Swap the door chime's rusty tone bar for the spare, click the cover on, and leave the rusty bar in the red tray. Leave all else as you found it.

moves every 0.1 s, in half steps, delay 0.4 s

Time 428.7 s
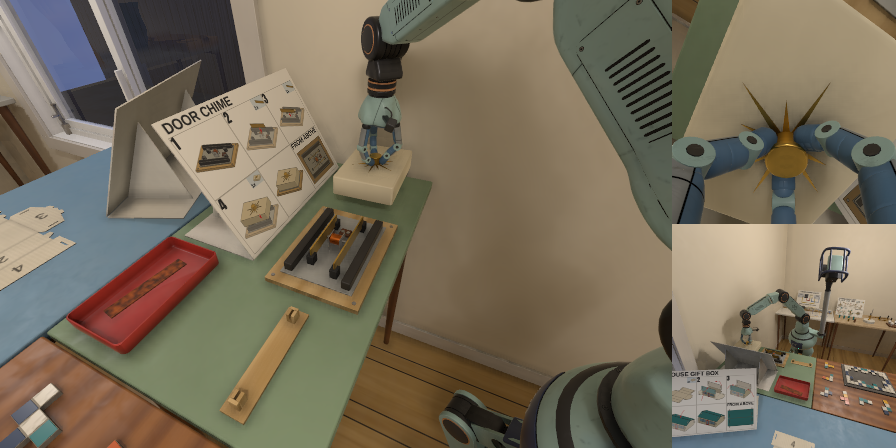C539 R522584418500600500408500538018t500486645i515508645m482510645e553493343

R459498407
R460498406497502499500
R460498406
R460498409500502500500
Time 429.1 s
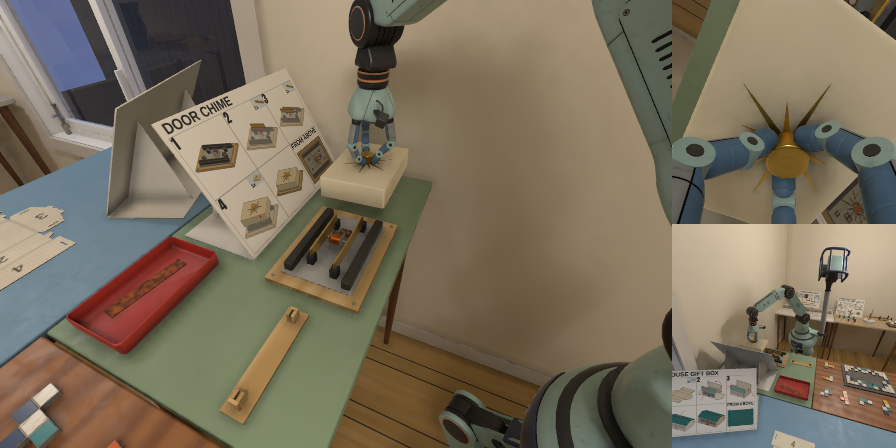C539 R515578402500600500408500539018t500486644i515508645m482510645e552484332

R460500409
R464502418
R472504434497502499500
R483514461
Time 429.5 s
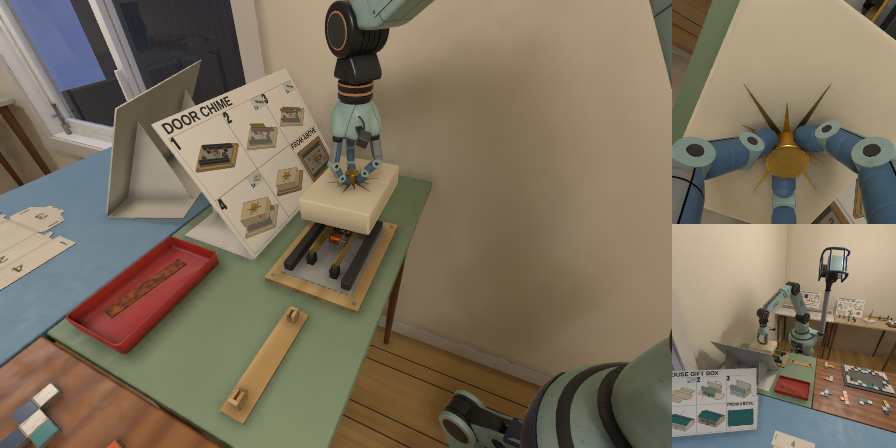C539 R506578381500600500408500540018t500486644i515508645m482510645e552477321

R492522481
R498516494
hold
hold
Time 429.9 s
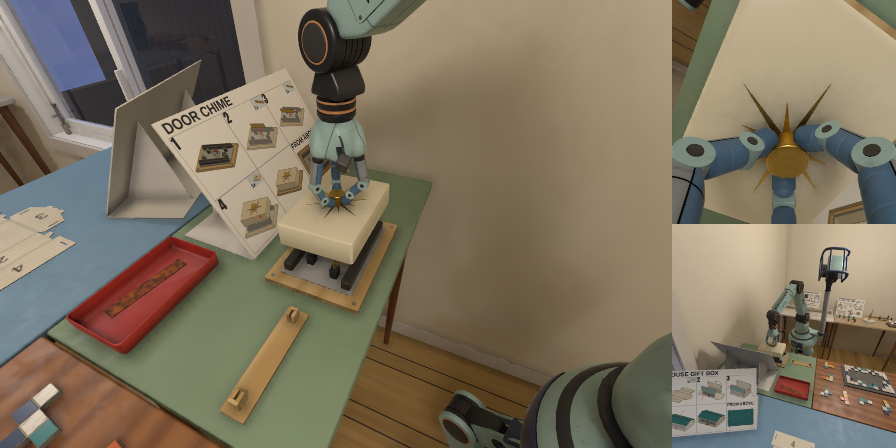C539 R498579365501600500409501541018t500486644i515508645m482510645e551473313

hold
R502510499503498505500
R502522496506498508500t500530479i461480464m541476463
R502524496505500507500
R502524499502500503500
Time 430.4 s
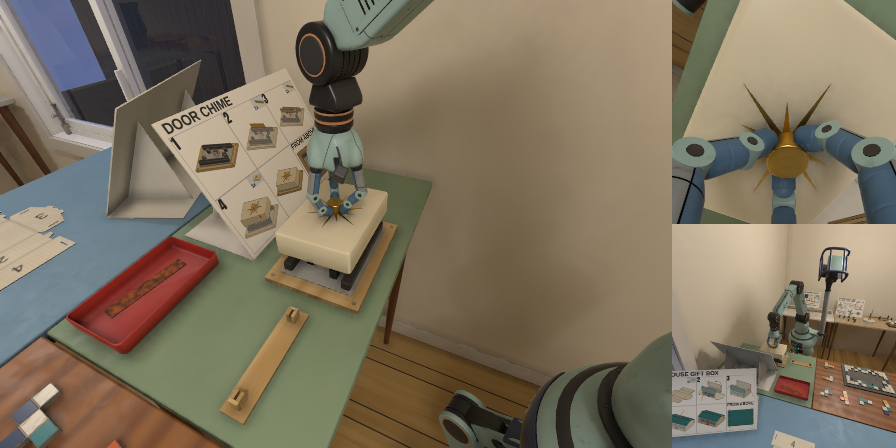C539 R498582364501600500409501541018t500486644i515508645m482510645e550474313

R502524499
R500522500
R500522500
R500520500501500502500
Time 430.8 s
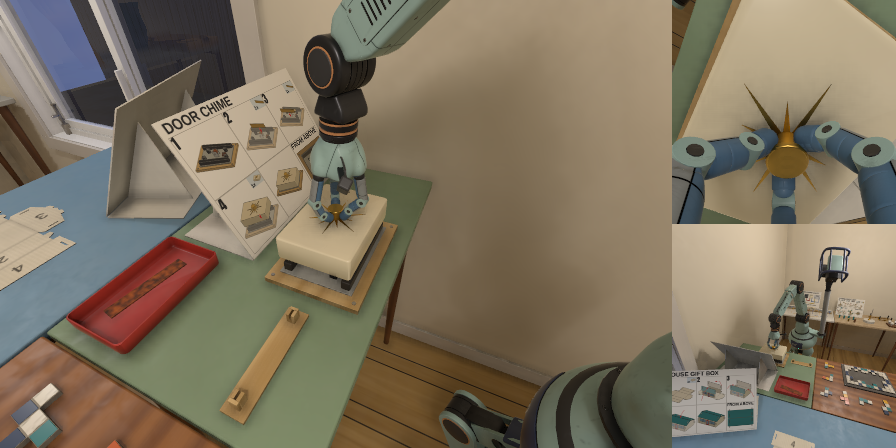C539 R498586363497600502409496540018t500486645i515508645m482510645e551474313

hold
R500502500
hold
hold
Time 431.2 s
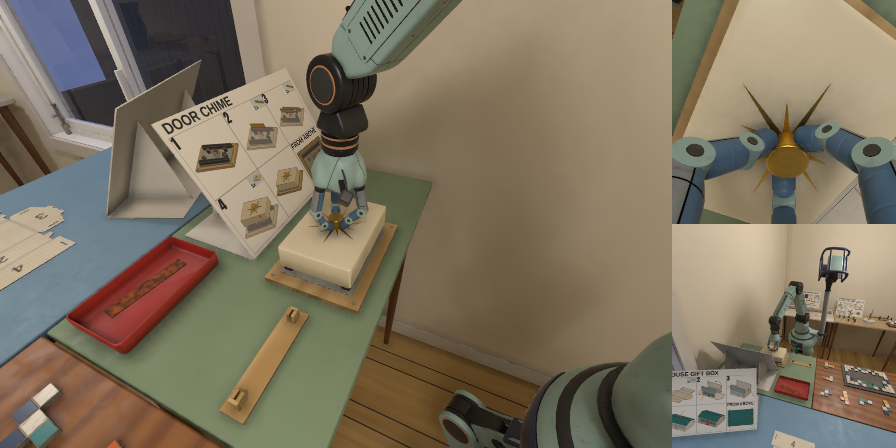C539 R498591364496600502409496540018t500486644i515508645m482510645e549475315

R500506500
R500512500
R500516500i460481464m540476464
R499518498
R499524498t499529480
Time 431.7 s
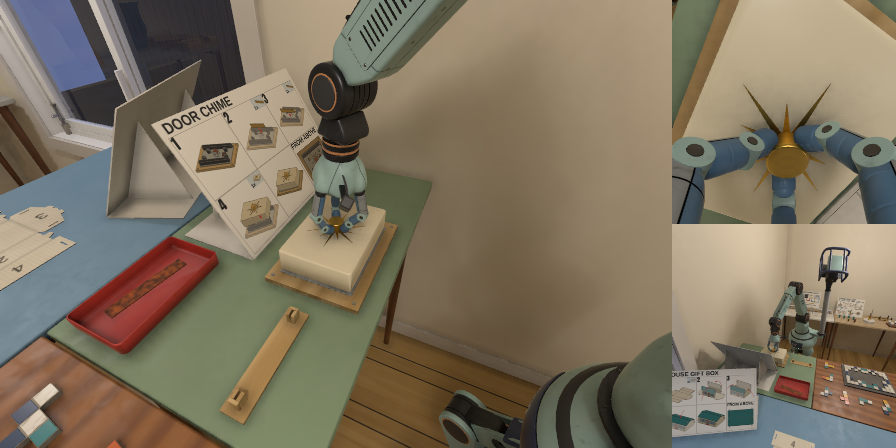C539 R498593364496600503409495540018t500486644i515508645m482510645e549475315

R500530500t500530478i462478464m541477464
R499530498
hold
hold
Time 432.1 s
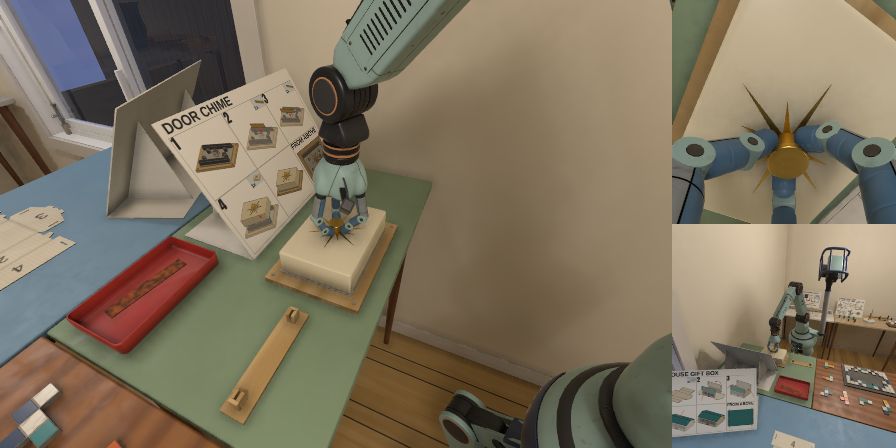C539 R498594364495600503409495540018t500487644i515509645m482510645e548476316

R499520498
R499512498
R499502498
R499496498
R499494498
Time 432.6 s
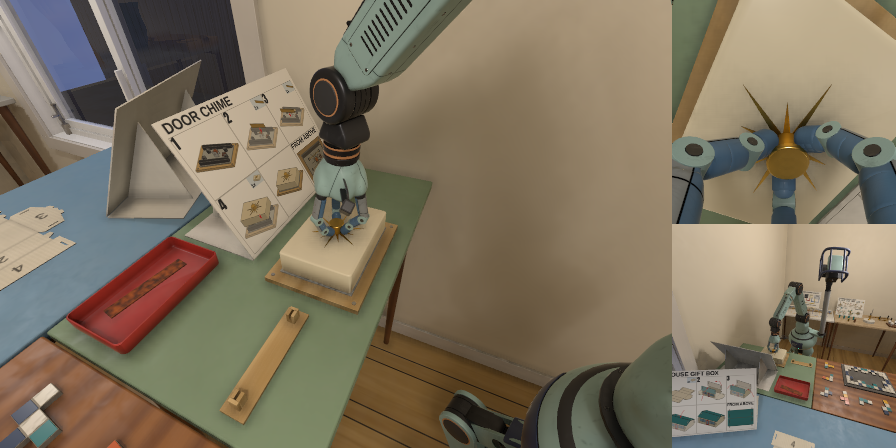C539 R498594364495600504409494540018t500487644i515509645m482510645e548476316

hold
hold
R499498498t500516491i478487486m524486486
R499502498t500499500i499500500m501500500
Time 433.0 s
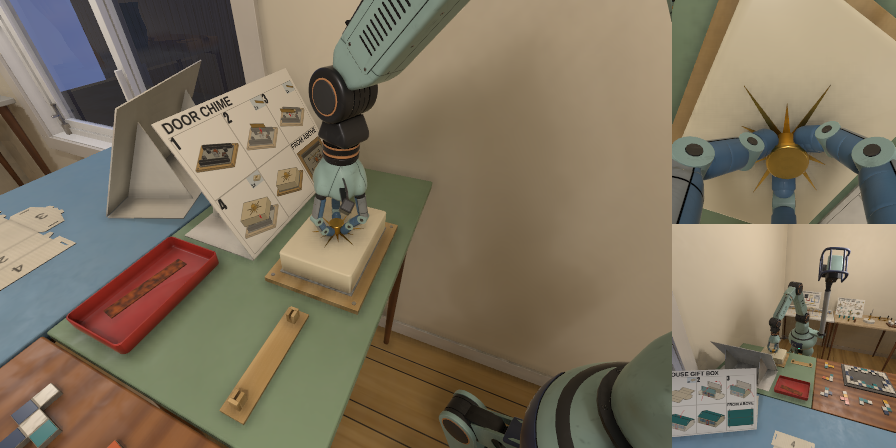C539 R498594364496600503409495540018t500487644i515508645m482510645e548476315

Rt500498500i502501500m499501500
Rt500497500i503502500m497502500
Rt500489501i510506500m492505500
Rt500477501i518511500m483510500
Rt500473501i520512500m482511500
R500500500t500475501i511506500m489507500
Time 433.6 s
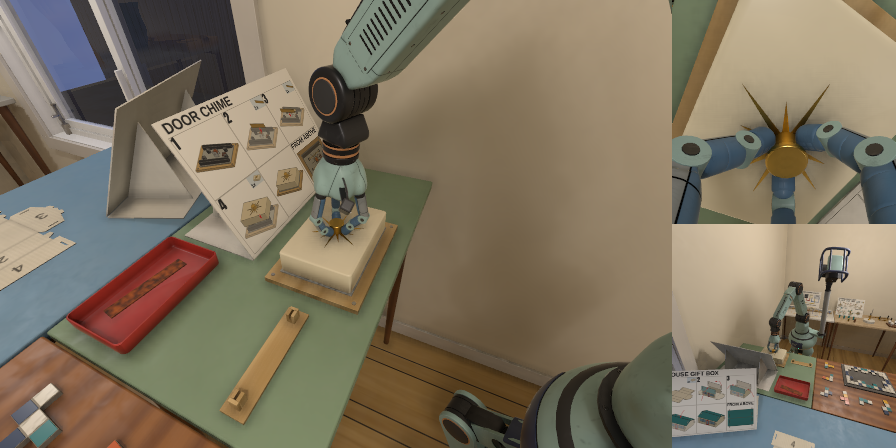C539 R498594364495600503409494540023t500484644i516509646m480511646e548476315

R502488499t500481501i502501500m500501500
R502472499i498499501m504498501
R502454499t500504502i498499501
R505442497499500498500t500510501
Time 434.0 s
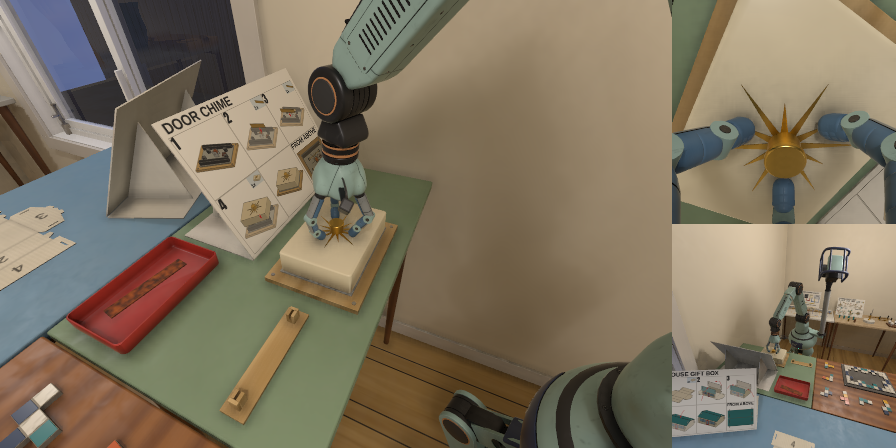C539 R498594363495600503409495540061t500464644i534520646m464520646e548476315

R515438487498500497500t500511501
R525436476498500497500
R530434470497500495500
R530440470495502493500
